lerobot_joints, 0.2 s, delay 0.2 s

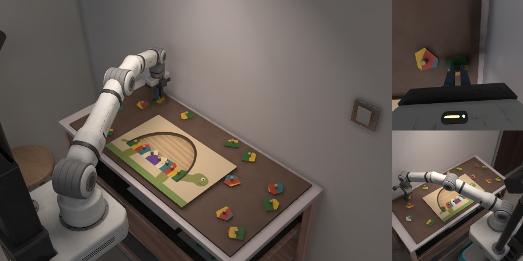R joints -29 68 42 3 67 -62, 711 380 838, 1 6 -100, 100 1 1, 11. Torso joints 474. Base. Camera -346 -1012 2068, 52 57 -64, 72 -70 -3
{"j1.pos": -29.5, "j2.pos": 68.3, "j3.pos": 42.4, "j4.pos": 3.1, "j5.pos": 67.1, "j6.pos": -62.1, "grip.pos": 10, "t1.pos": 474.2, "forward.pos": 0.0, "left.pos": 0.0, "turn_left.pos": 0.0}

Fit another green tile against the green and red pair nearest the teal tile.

{"j1.pos": -28.7, "j2.pos": 61.3, "j3.pos": 51.0, "j4.pos": 2.8, "j5.pos": 65.2, "j6.pos": -55.5, "grip.pos": 0, "t1.pos": 474.3, "forward.pos": 0.1, "left.pos": 0.0, "turn_left.pos": 0.0}
